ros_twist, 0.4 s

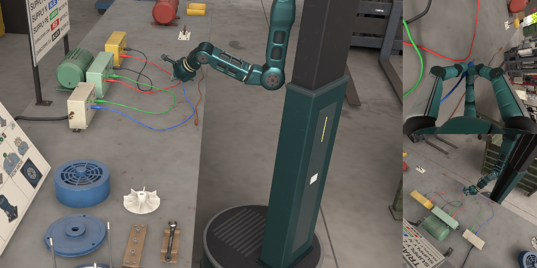R 451 94 63, 67 -51 -55, -30 -86 42, 4, tips 0 -14 152, 3 2 148, -12 7 152. Base. Camera -839 1387 815, 58 -65 -49, -72 -69 5

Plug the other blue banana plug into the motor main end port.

twist: {linear: {x: 0.081, y: 0.065, z: 0.050}, angular: {x: 0.08, y: 0.15, z: 0.70}}
gripper: {position: 0.000}
thumb: {thumb_x: 0.000, thumb_y: -0.008, thumb_z: 0.003}
index: {index_x: 0.007, index_y: 0.006, index_z: 0.003}
middle: {middle_x: -0.011, middle_y: 0.003, middle_z: 0.004}
cmd_vel: {linear: {x: 0.000, y: 0.000}, angular: {z: 0.000}}
